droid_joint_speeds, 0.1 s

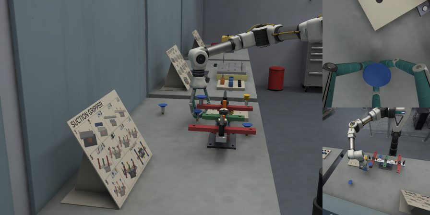R joints 79 49 -94 70 -93 75 82, 602 -320 39, 0 0 -100, -50 87 0, 14, tips 0 -12 198, 11 7 198, -13 7 198. Torso joints 446. Base. Camera 455 1519 603, 17 -95 -27, -98 -18 0

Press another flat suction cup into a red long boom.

[0.07, 0.02, 0.03, 0.04, 0.01, 0.10, 0.02, 1.00, 0.000, 0.000, 0.000, 0.000, 0.000, 0.000, 0.011, -0.001, -0.005, 0.000, 0.000, 0.000, 0.00]
